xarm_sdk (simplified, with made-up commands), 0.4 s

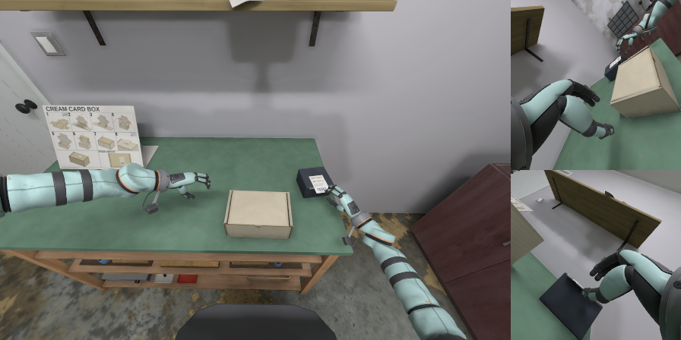R 520 -272 913, 76 42 -51, 44 24 86, 25, tips 13 21 104, 18 58 105, 3 59 106. L 474 192 993, 18 -29 -94, -50 79 -34, 49, tips 12 -9 105, 18 -69 105, 4 -70 105. Base. Head 1 44. Camera 91 2 1487, 70 1 -72, 1 -100 0
right.set_servo_cartesian([519.6, -272.0, 913.0, 120.4, 0.0, 118.8])
right.set_gripper_position(262)
right.move_thumb(12.6, 20.7, 104.5)
right.move_index(17.6, 57.8, 105.3)
right.move_middle(3.4, 58.5, 105.5)
left.set_servo_cartesian([474.0, 191.5, 992.5, -159.8, -0.1, -147.6])
left.set_gripper_position(512)
left.move_thumb(12.5, -8.6, 104.7)
left.move_index(17.9, -69.4, 105.4)
left.move_middle(3.7, -70.1, 105.2)
base.move(0.0, 0.0, 0.0)
head.move(0.7, 43.8)

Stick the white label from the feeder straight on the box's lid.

right.set_servo_cartesian([517.8, -273.6, 906.8, 120.3, 0.1, 118.9])
right.set_gripper_position(258)
right.move_thumb(12.8, 21.0, 104.9)
right.move_index(17.6, 57.5, 105.5)
left.set_servo_cartesian([474.1, 191.4, 992.4, -159.8, -0.1, -147.7])
left.set_gripper_position(511)
left.move_thumb(12.5, -8.9, 105.0)
left.move_index(17.9, -69.6, 105.4)
left.move_middle(3.7, -69.8, 106.0)
base.move(0.1, 0.2, 0.0)
